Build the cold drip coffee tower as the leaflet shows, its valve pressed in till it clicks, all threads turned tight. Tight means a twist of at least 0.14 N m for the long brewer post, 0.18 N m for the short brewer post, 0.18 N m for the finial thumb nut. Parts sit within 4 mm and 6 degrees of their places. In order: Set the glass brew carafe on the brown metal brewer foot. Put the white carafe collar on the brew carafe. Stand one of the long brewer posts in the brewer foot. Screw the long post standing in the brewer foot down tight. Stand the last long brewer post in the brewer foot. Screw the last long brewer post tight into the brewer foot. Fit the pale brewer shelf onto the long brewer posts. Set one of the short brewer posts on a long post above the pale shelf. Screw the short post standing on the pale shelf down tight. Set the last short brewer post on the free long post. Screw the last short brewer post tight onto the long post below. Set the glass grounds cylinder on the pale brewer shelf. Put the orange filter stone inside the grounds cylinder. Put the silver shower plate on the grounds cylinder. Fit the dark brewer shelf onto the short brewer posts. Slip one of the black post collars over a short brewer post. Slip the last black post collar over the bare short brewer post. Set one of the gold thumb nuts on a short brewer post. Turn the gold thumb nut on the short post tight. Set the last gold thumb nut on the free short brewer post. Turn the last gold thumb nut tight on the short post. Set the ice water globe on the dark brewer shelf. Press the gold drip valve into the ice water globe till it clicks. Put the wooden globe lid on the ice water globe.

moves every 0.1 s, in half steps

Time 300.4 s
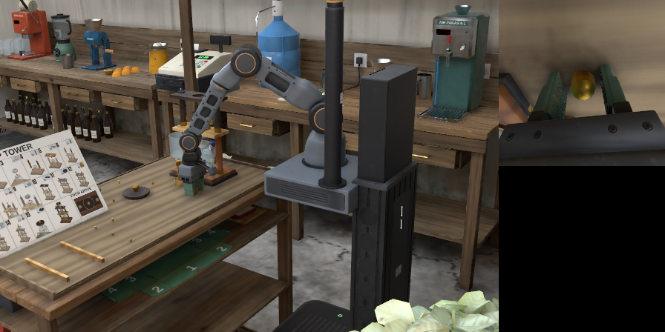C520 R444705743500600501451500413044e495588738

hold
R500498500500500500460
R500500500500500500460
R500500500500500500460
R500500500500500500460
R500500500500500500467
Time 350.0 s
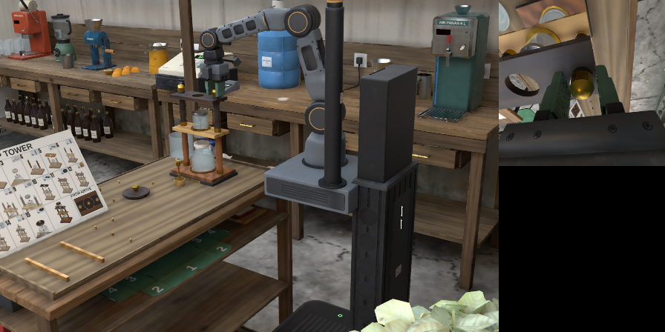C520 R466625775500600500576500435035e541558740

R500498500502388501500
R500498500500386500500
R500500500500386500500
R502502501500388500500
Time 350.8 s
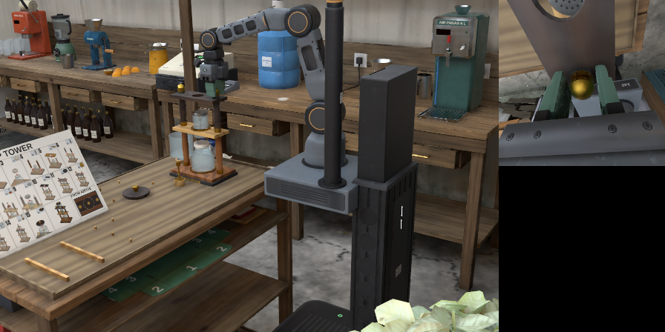C520 R466625775500600500563500578035e541558740

R499498502500496500500
R499500502
R500500500
hold
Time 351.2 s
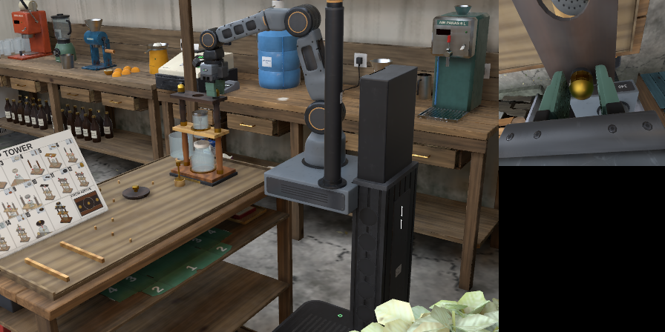C520 R466625775500600500559500581035e541558740

hold
hold
R500502500
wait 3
R500500500500500500465
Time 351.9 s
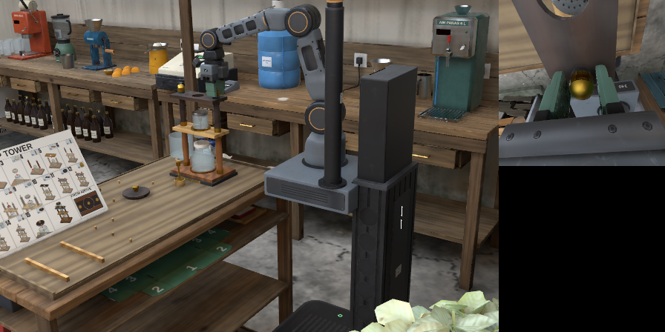C520 R466625775500600500559500581035e541558740

R500502500500502500500
R500502500500512500500
R500500500500528500500
R500500500500560500500
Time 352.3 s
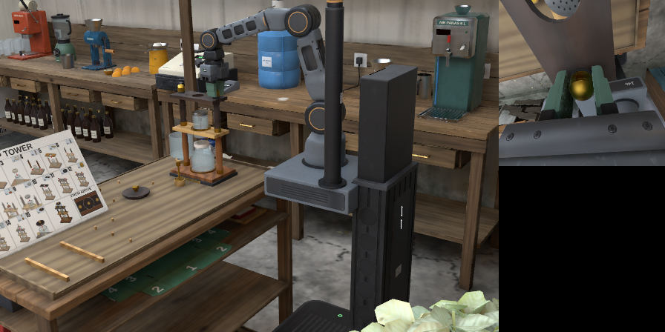C520 R466625775500600500570500571027e541558740

R500500500500592500500
R500500500500610500500
R500500500500614500500
R500498500498614499500
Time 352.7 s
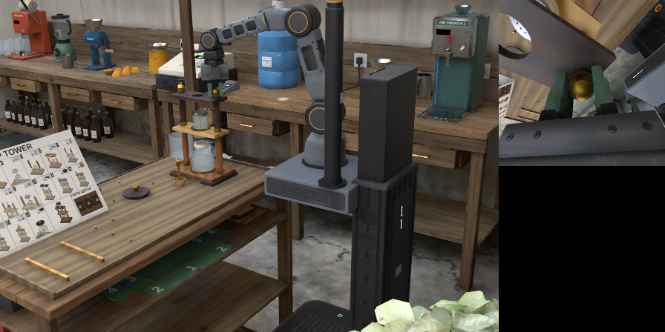C520 R466625775500600500600500500026e541558740

R500498500498614499500
R500498500500614500500
R500498500500612500500
R500498500498612499500
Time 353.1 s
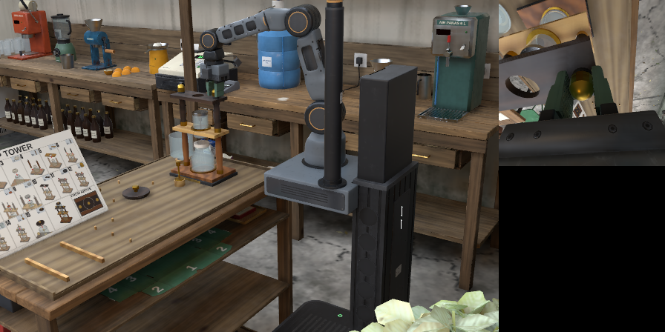C520 R466625775500600501568500427026e541558740

R502498501498612499500
R500498500498614499500
R501498498498614499500
R501498498498614499500
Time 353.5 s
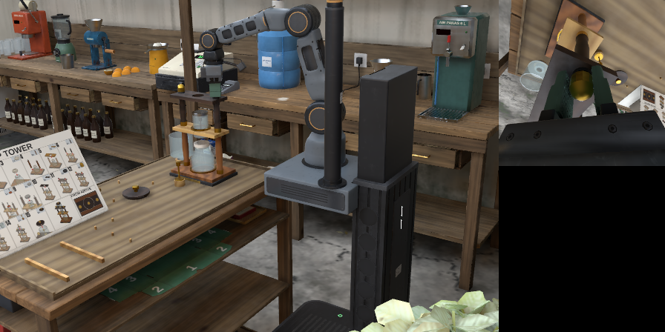C520 R466625775500600501491501400026e541558740

R501498498497614501500
R501498498497612501500
R501498498497612501500
R501498498497614501500
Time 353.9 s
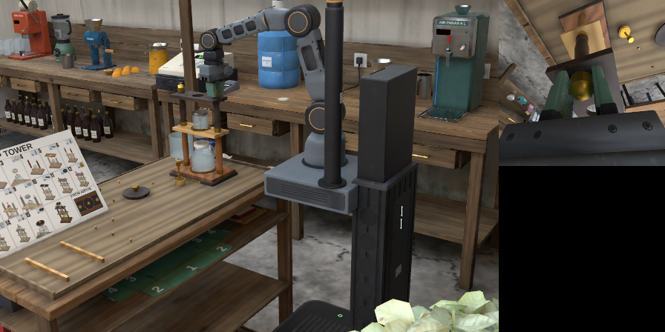C520 R466625775500600501421501439026e541558740

R501498498497614501500
R501498498497614501500
R501498498499614502500
R501498498499612502500
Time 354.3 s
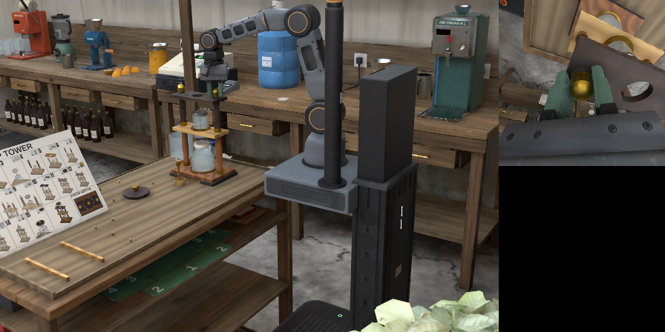C520 R466625775501600501401500517026e541558740

R500498500499612502500
R500498500499614502500
R500498500499614502500
R500498500499614502500
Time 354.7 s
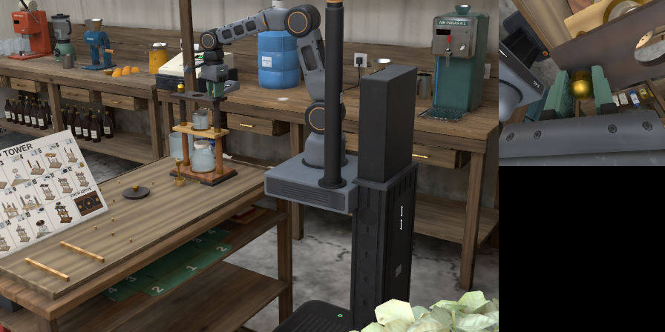C520 R466625775501600500446500584026e541558740

R500498500499612502500
R500498500499612502500
R500498500499606502500
R500498500500568500500
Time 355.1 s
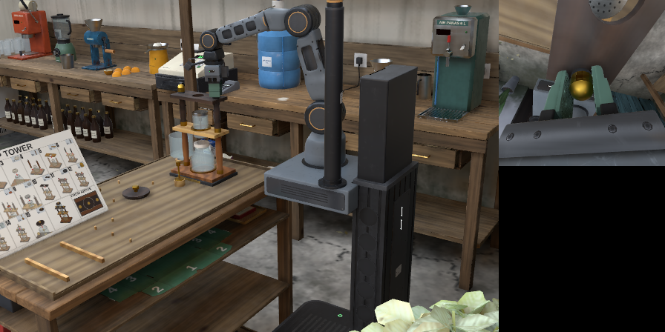C520 R466625775500600500520500598026e541558740

R500496500500526500500
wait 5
R500494500
hold
hold
R500494500499500502510
R500494500499498502509
R500494500500488500500
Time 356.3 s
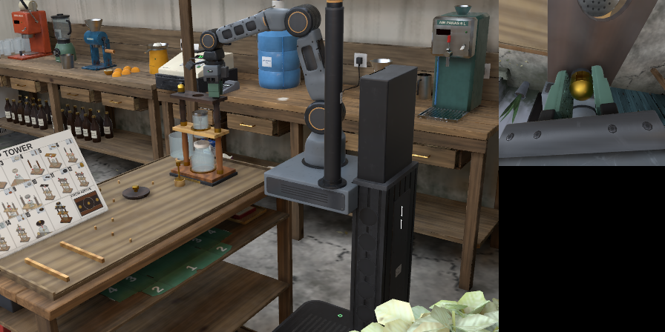C520 R466625775500600500524500597026e541558740

R500494500500472500500
R502496501500440500500
R500502500500408500500
R500502500500390500500
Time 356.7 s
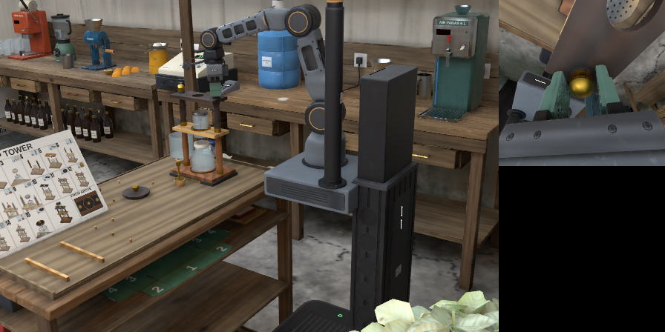C520 R466625775500600500483500599035e541558740

R500500500500386500500
R502500501500386500500
R500500500500388500500
R500500500500388500500
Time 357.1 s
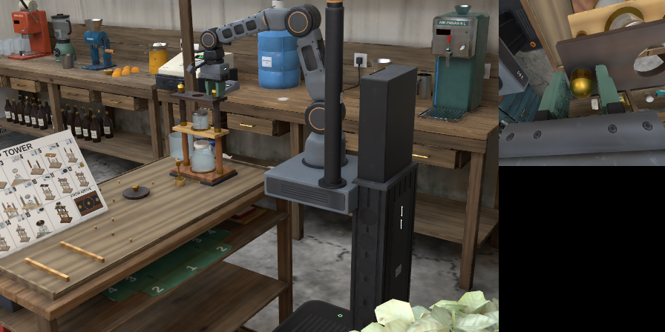C520 R466625775500600500416500554035e541558740

R500500500500386500500
R500500500500386500500
R500500500500388500500
R500500500500388500500
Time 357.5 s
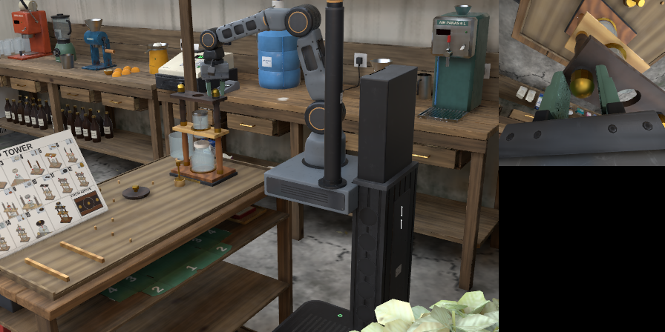C520 R466625775500600500401500484035e541558740

R500500500500386500500
R500500500500386500500
R500500500500386500500
R500500500500388500500
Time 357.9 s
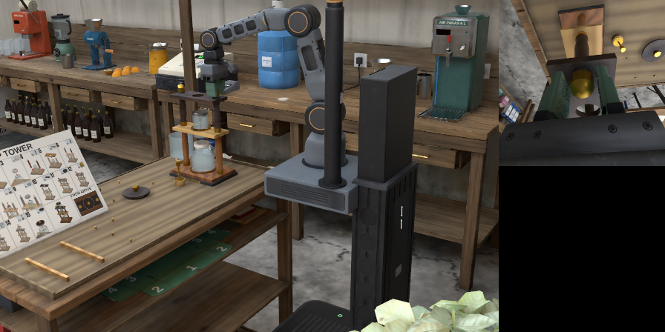C520 R466625775500600500454500411035e541558740

R500500500500388500500
R500500500499386502500
R500500500499386502500
R500500500502388501500
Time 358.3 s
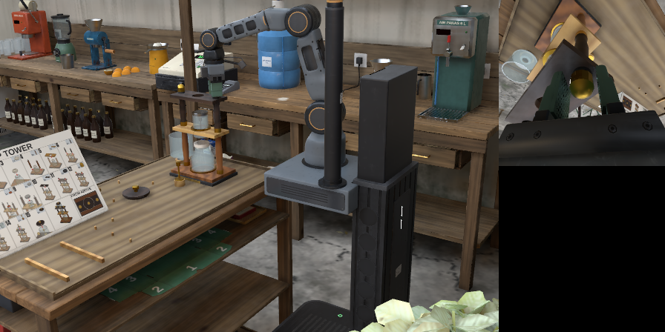C520 R466625775500600499534500406035e541558740

R500500500502388501500
R500500500502386501500
R502498501500386500500
R500498500500388500500
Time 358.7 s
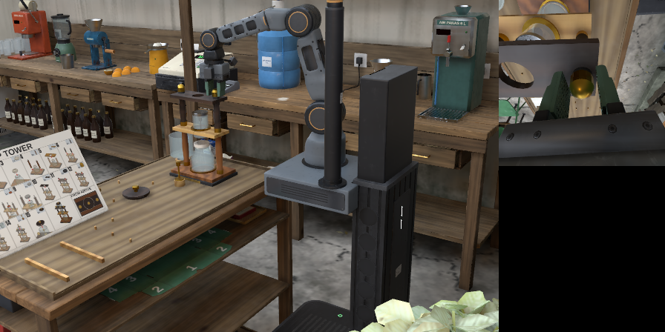C520 R466625775500600500592500462035e541558740

R500500500500388500500
R500500500502386501500
R500500500502386501500
R500500500500388500500
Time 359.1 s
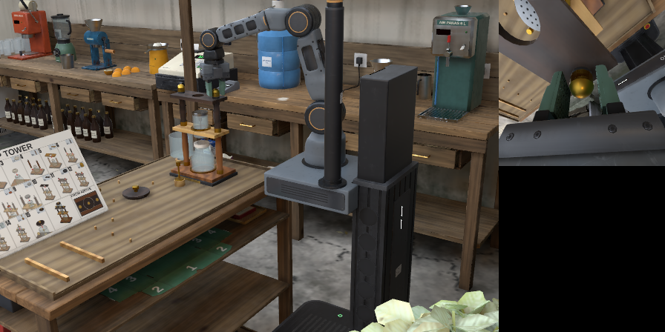C520 R466625775500600501591500542035e541558740

R500500500500396500500
R499500502500432500500
hold
R500500500500496500500
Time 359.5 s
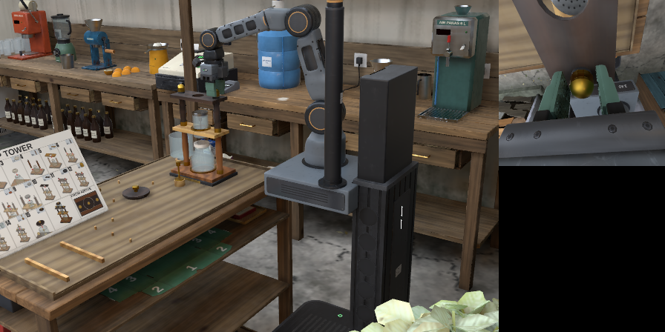C520 R466625775500600500559500581035e541558740

hold
R500500500500500500465
hold
R500502500500504500500
R502502501500512500500
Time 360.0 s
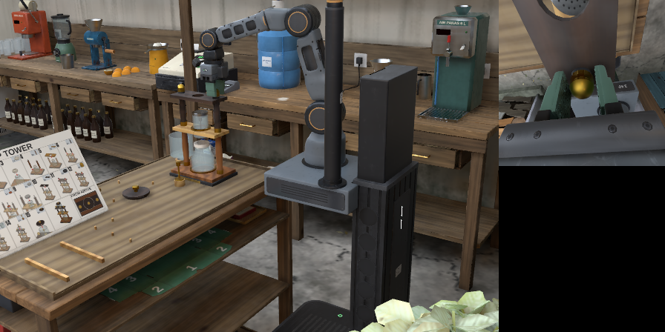C520 R466625775500600500559500580028e541558740

R500500500500526500500
R500500500500560500500
R500500500500594500500
R500500500500610500500
